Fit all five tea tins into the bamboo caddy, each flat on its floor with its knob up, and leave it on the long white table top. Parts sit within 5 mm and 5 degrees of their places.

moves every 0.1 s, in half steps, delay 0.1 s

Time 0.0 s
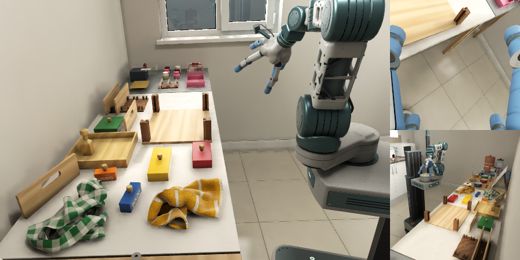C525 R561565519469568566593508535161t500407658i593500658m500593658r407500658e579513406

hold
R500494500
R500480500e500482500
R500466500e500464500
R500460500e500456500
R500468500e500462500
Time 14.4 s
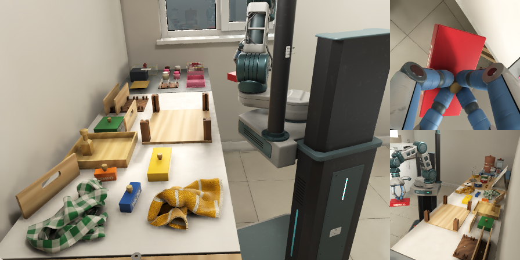C525 R553591623474595519489477597012t500485655i515500656m500515655r485500656e559505545

Ri469497479m499472481r533498475 B515501578
Ri469497479m499472481r533498475 B516501582
Ri469497479m499472481r533498475 B516501584
Ri469497479m499472481r533498475 B516501585
Ri469497479m499472481r533497475 B517501586
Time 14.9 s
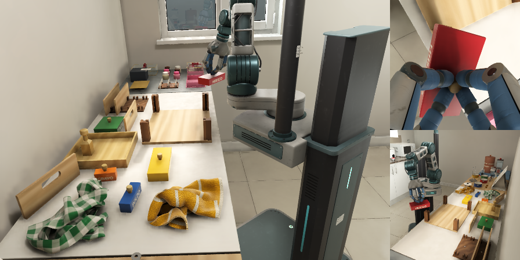C525 R513591612470595511461477589012t500485655i515500656m500515655r485500656e542505539

Ri469497479m499472481r533497475 B517501587
Ri469497479m499472481r533497475 B516501587
Ri469497478m499472481r533497474 B516501586
Ri469497478m499472481r533497474 B516501583
Ri469497479m499472482r533497475 B516501580
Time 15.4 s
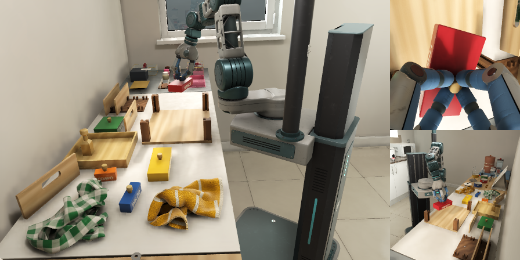C525 R476591587468595501435477573012t500485655i515500656m500515655r485500656e526505527

Ri469497479m499472482r533497475 B515501577
Ri469497479m499472482r533497475 B514501573
Ri469497478m499472481r533497474 B513501568
Ri469497478m499472481r533497474 B512501562
Ri469497479m499472482r533497475 B511501556
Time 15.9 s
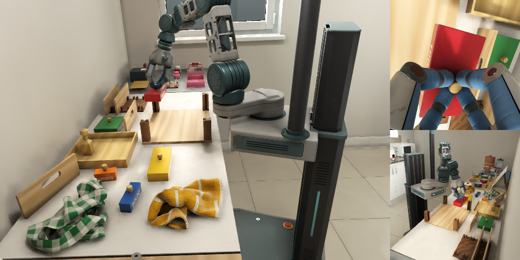C525 R452591559469595492418477553012t500485655i515500656m500515655r485500656e516505514

Ri469497479m499472482r533497475 B510501549
Ri469497478m499472481r533497474 B509501542
R501500502i469497478m499472481r534497474 B507501535
Ri469497478m499472481r534497474 B506500527
Ri469497479m499472482r534497475 B504500519
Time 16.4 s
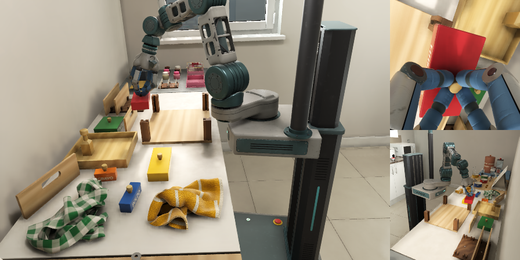C525 R442591540470595488411477540012t500485655i515500656m500515655r485500656e512505505

R501498502i469497478m499472481r534497474 B503500512
R502498504i469497478m499472481r534497474 B501500505
Ri469497478m499472481r534497474
Ri469497478m499472481r534497474
Ri469497478m499472481r534497474
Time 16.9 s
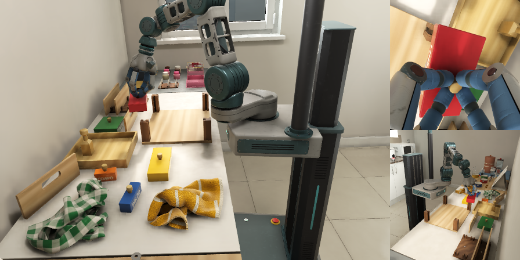C525 R441591537471595487410477538012t500485655i515500656m500515655r485500656e512505504

Ri469497479m499472482r534497474
Ri469497479m499472482r534497474
Ri469497479m499473482r534497474
Ri469497479m499473482r534497474
Ri469497479m499473482r534497474
Ri469497479m499473482r534497474
Ri469497479m499473482r534497474
R498496496i469497479m499473482r534497474
R491488489500502500500i469497479m499473482r534497474
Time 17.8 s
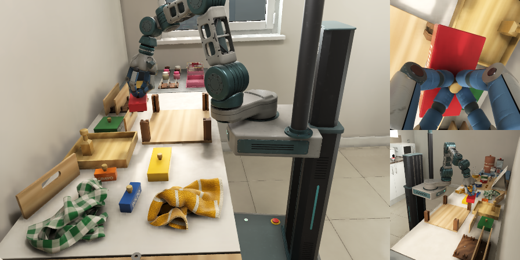C525 R441591537471595487410477538012t500485655i515500656m500515655r485500656e512505504

R480484474500504500500i469497479m499473482r534497474
R468488455500506500500i469497479m499473482r534497474
R454494439501508502500i469497479m499473482r534497474
R448502429501512502500i469497479m499473482r534497474
R451514430500512500500i469497479m499473482r534497474
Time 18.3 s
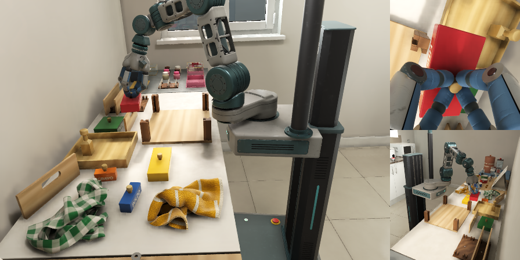C525 R433589527470595489413477543012t500485655i515500656m500515655r485500656e510505499

R459528444500510500500i469496479m499473482r534497474
R471536462501508502500i469496479m499473482r534497473
R487534479i469496479m499473482r534497473
R497524493501502502500i469496479m499473482r534497473
R500510500i469496478m499473482r534497473
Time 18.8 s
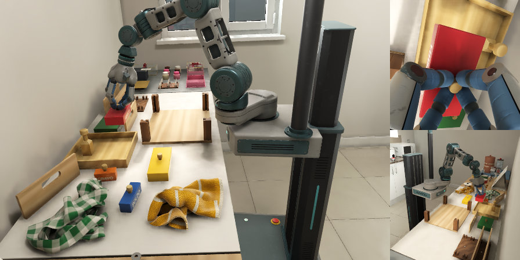C525 R425597515469595492416476549012t500485655i515500656m500515655r485500656e506507496

Ri469496478m499473482r534497473
Ri469496479m499473482r534497473
Ri469496479m499473482r534497473
R500506500i469496479m499473482r534497473
R500520500497500499500i469496479m499473482r534497473
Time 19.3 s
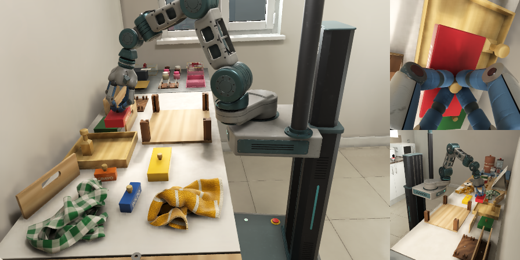C525 R425598515468594492416476549012t500485655i515500656m500515655r485500656e506507496

R500536500i469496479m499473482r534497473
R499550503i469496479m499473482r534497473
R500558500i469496479m498473482r534497473
R500558500i469496479m498473482r534497473
R500550500i469496479m498473482r534496473
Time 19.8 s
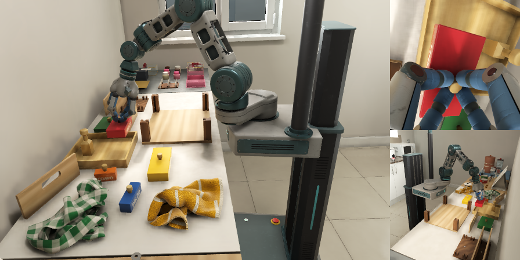C525 R424613515469595491416477549012t500485655i515500656m500515655r485500656e500510499

R501540502i469496479m498473482r534496473
R502532499i469496479m498473482r534496473
R500526500i469496479m498473483r534496473
R500524500i469496479m498473483r535496473
R503524503i469496479m498473483r535496473
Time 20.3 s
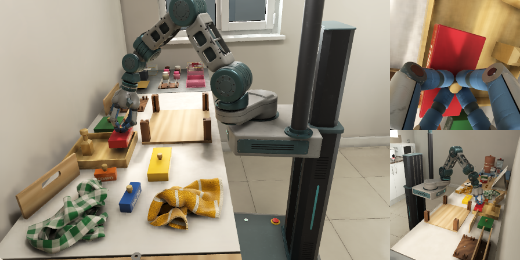C525 R424620515469594491416477549012t500485655i515500656m500515655r485500656e496513501

R503524503i469496479m498473483r535496473e493514503
R504522505i469496479m498473483r535496473
R503516503i469496479m498473483r535496473
R503512503i469496479m498473483r535496473
R501508502i469496479m498473483r535496473
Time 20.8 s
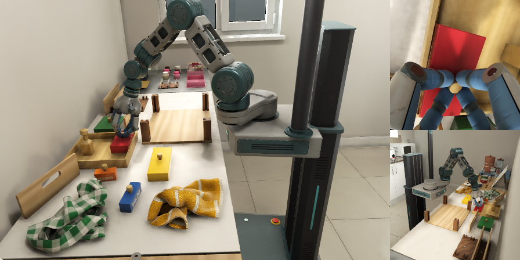C525 R425626516469594491416477549012t500485655i515500656m500515656r485500656e495516502

R500504500i469496479m498473483r535496473
Ri469496478m498474482r534496473
Ri469496479m498474483r534496473
Ri469496479m498474483r535496473
Rt500511495i482497490m499485492r521498487
Rt500501499i498500499m500499499r502500499
Rt500498500i502500500m500502500r498500500
Rt500497500i503500500m500502500r498500500
hold
Rt500499500
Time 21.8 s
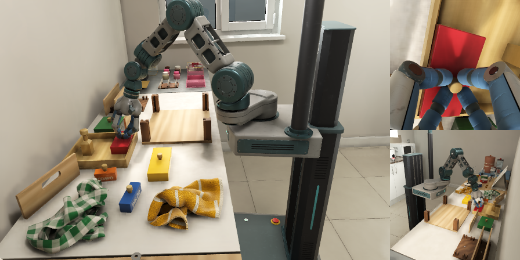C525 R425626516469594491416477549018t500481655i519500656m500518656r483500656e494516502

R500498500t500495500i506500500m500506500r493500500
R500492500t500494501i506500501m500507501r490500501
R500490500t500494502i506500501
Rm500504501r496500501
Rt500498501i502500500r499500501
Rm500502501
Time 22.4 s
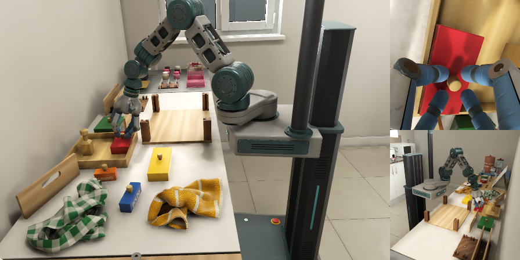C525 R425625516469595491416477549032t500474657i525500657m500525657r474500657e495515502

Ri501500500
R500492500
R500478500
R498460505502504499500
R491442515504508500500
R481436532506514499500
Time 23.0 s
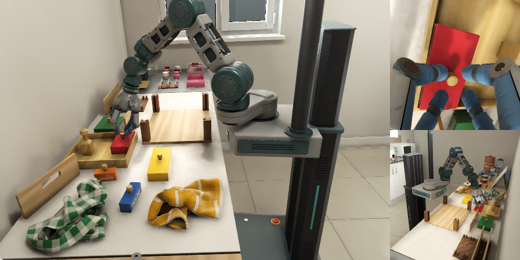C525 R425619517468595492417477551034t500474657i526500657m500526658r474500657e498512500

R468446557510518498500
R457462577512522497500
R452478586512524497500
R451490588511524495500
R449498589510524493500
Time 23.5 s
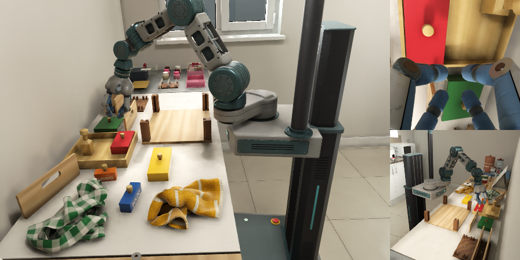C525 R415608535470595507427473563034t500474657i526500657m500526658r474500657e491514505

R449504589510524493500
R451508588510524493500
R453516583508522492500
R459526572506518493500
R470534552505514496500e455550528
